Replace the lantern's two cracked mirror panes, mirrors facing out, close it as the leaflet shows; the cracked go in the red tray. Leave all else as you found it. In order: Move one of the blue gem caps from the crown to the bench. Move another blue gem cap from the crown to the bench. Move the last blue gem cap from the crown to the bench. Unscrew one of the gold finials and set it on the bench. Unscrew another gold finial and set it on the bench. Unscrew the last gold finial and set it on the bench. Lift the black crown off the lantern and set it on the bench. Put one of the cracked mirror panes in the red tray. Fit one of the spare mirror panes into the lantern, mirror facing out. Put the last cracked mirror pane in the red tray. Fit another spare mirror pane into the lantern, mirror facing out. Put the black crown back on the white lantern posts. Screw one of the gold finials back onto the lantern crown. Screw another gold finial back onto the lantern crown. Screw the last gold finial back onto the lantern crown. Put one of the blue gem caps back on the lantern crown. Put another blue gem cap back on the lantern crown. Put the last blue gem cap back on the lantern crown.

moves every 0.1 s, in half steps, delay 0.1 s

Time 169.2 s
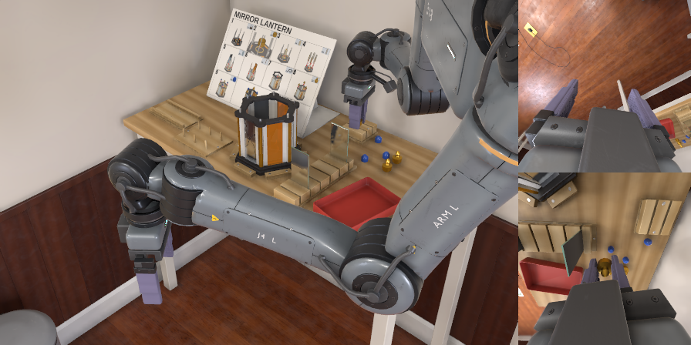C536 R563702580500600500555500583026e577634502 L452671416500600500506500600094e533629377

R554574473500522500500
R538582482500522500500
R522572491502518501500
R510552497502512501500
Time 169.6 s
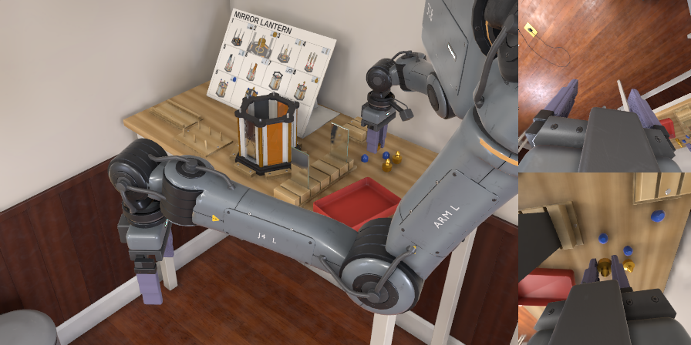C536 R574719574500600499568501573026e591632498 L452671416500600500506500600094e533629377

R501528498
hold
hold
hold
hold
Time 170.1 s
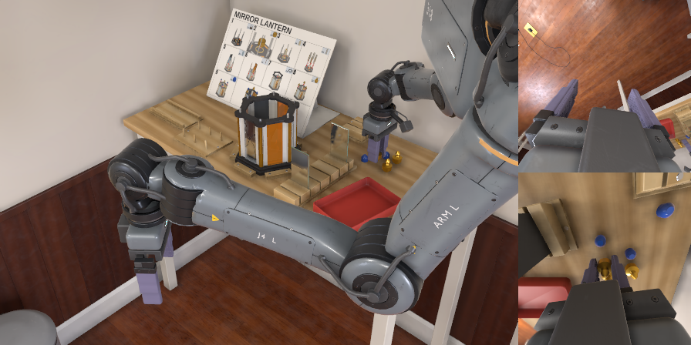C536 R575724574500600500571500571026e593632498 L452671416500600500506500600094e533629377

hold
hold
R498498499
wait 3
R500512500
R500522500
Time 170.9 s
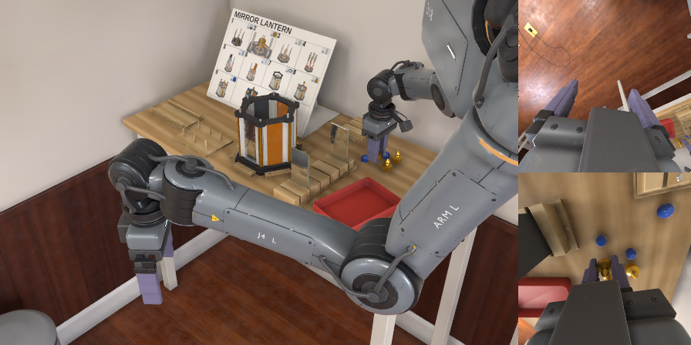C536 R574724574500600500571500571026e593632498 L452671416500600500506500600094e533629377

R500526500
R500524500500500500514
R500514500
hold
